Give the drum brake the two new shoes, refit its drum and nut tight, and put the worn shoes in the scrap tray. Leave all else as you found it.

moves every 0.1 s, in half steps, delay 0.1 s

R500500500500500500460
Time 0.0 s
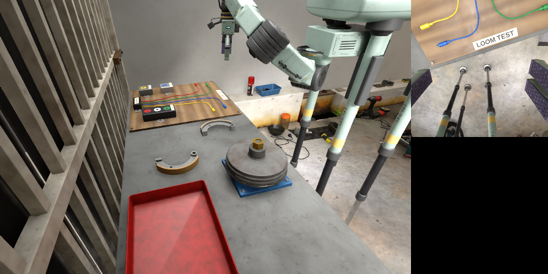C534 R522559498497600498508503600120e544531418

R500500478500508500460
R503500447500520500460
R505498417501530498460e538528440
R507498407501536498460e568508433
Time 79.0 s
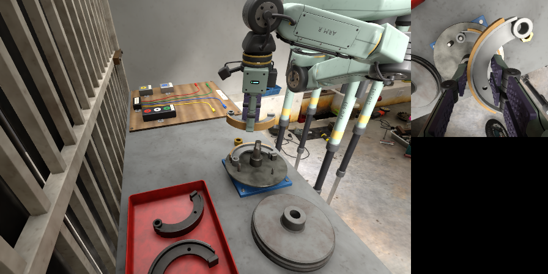C534 R527571373500600501520499598030e613535383

R531524411498464499500
R531538417498464499500
R526550433498464499500
R514558471500468500500
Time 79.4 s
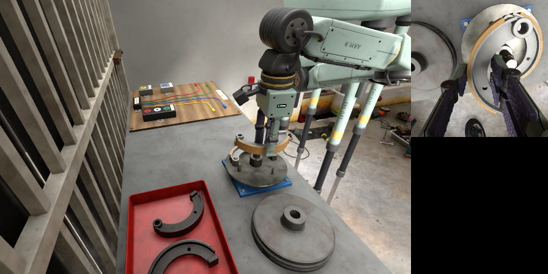C534 R534576354500600500493500600030e616538382

R502556505500476500500
R497534516497486501500
R499512508
hold
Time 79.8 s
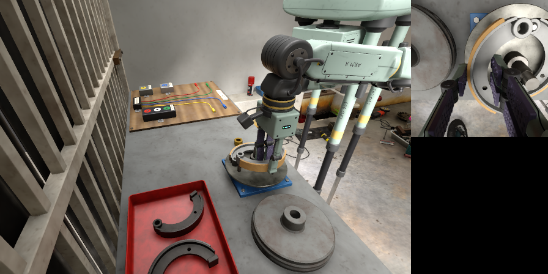C534 R535587352500600499474501597030e619542381

hold
R500508500
R502516501
R503522499502500501500
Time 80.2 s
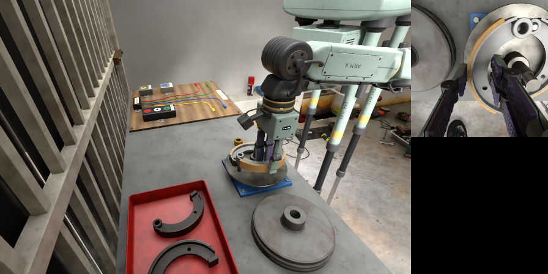C534 R536588352500600500475500597030e620542381

R500522500
R500522500
R500520500
R500520500
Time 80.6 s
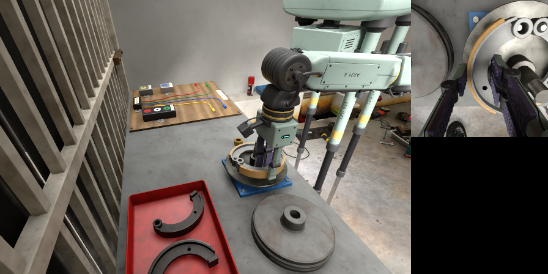C534 R536593352500600500475500597030e621544381

R500520500
R500512500
hold
hold
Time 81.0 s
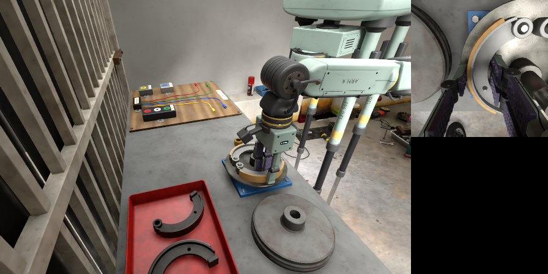C534 R536596352500600500475500597030e621546380

R500502500500500500511
hold
hold
hold
hold
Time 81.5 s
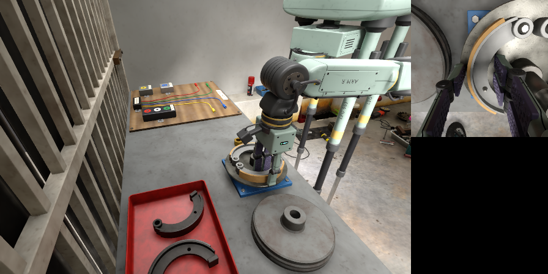C534 R536596352500600500475500597042e621546380

hold
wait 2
R500478500
R500454500
R500436500
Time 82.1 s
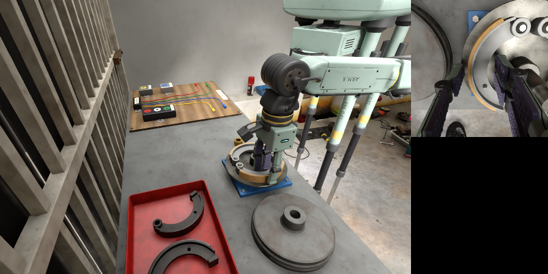C534 R536595352500600500475500597041e621546380

R500430500
R498418499
R500416500
R500426500
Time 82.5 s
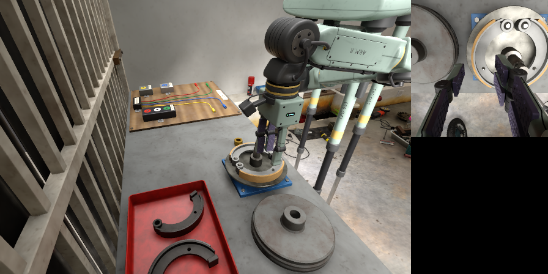C534 R536577352500600500475500597042e619539382

R500442500500494500500
R500468500500466500500
R500488500500434500500e496488505
R500500500500418500500e498500499
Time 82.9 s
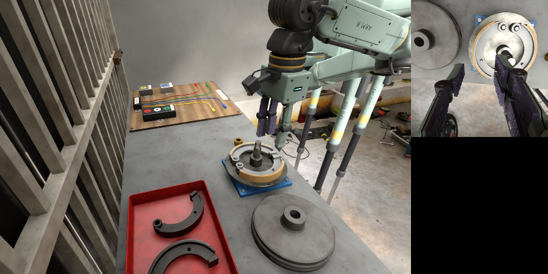C534 R536567352499600500465500594041e616533385

R500502500500418500500
R500502500501418498500e498502499
R501498498498420499520e499504497
R504490486489448506500
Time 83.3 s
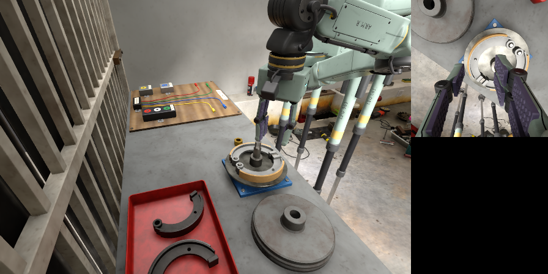C534 R536567352500600500414500551041e616532385

R508480471476482511500e528502505
R514486458469498513500e539522499
R516502448466500514500e548526501
R515514443466500514500
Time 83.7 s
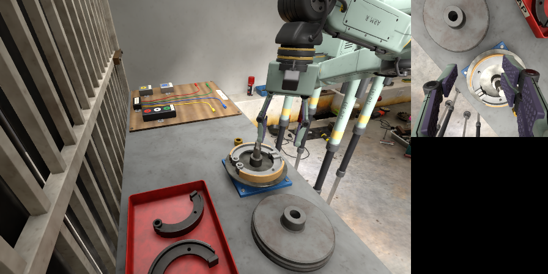C534 R538564345493598482407500537062e621534385

R516518446464500513500
R515524450463500515500
R514530452463500515500
R512536455463500515500
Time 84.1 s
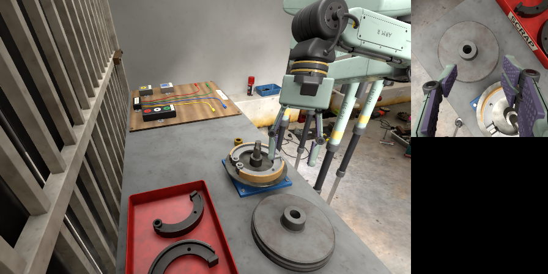C534 R541568335484590460407500536061e632538387

R512540462466500514500
R509544469466500514500
R508548475464500513500
R504546484469502513500
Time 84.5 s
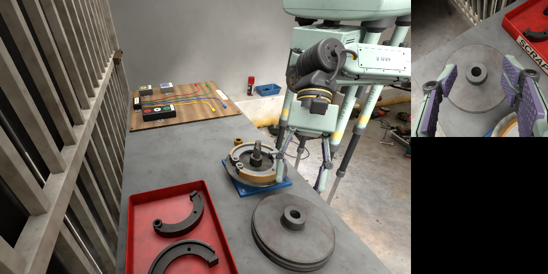C534 R543578325475572435407500536061e643546390

R501538492474502511500
R499520497484500506500
hold
hold
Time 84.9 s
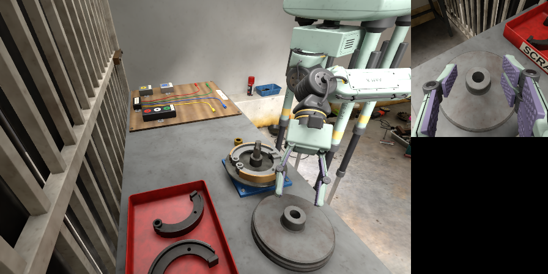C534 R543584324470559425407500537062e649554391

hold
R499514487500500500497
R497528477
R496534483
R498534495
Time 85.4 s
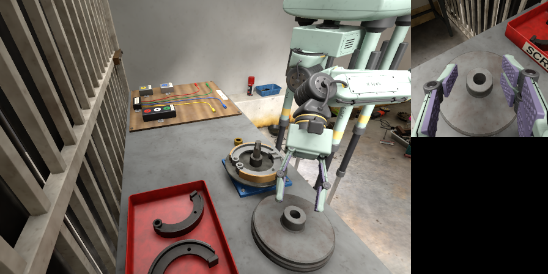C534 R543586322470559425407500537060e649556390

R500532500
R500530500
R500518500
R500506500
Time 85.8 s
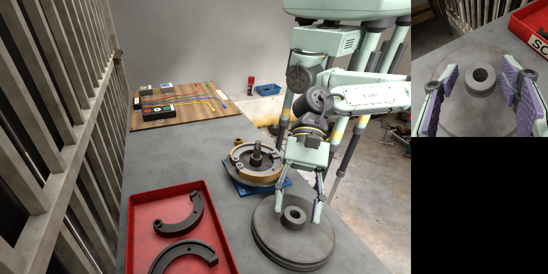C534 R543594320470559425407500537058e649561389

hold
R500500500501500498460
R500500500500500500460
R500500500500500500460
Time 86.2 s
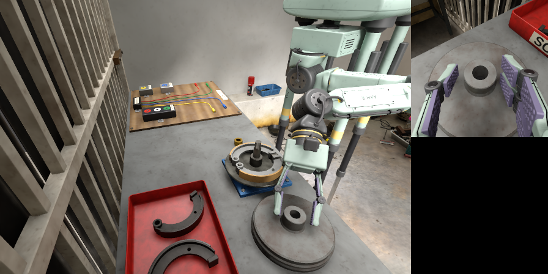C534 R543595320471559425407500537058e649561389

R500500500500500500460
R500500500500500500460
R503500499500500500490
R502500501500500500490
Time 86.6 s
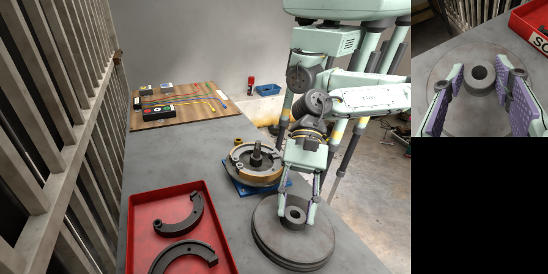C534 R543595321470559425407500537042e649561389

R502500501500500500490
hold
hold
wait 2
R502470501501502498500
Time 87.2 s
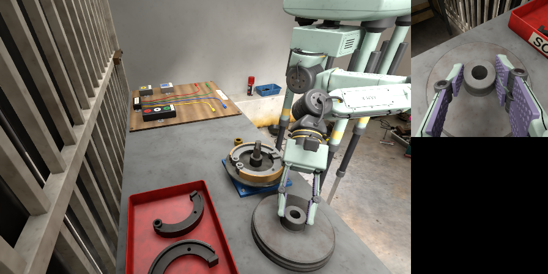C534 R543595321470559425407500537042e649561389

R500438504501504498500
R495404517497508501500
R492386538495510502500
R491396553496510500500e507448520
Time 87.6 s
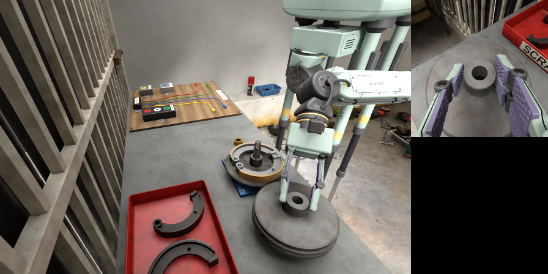C534 R542583323468561428408499540042e649556390

R487410562497508501500e506454518
R485424572497508503500e504462517
R482432584497510503500e506464518
R482446588497510501500e500468515
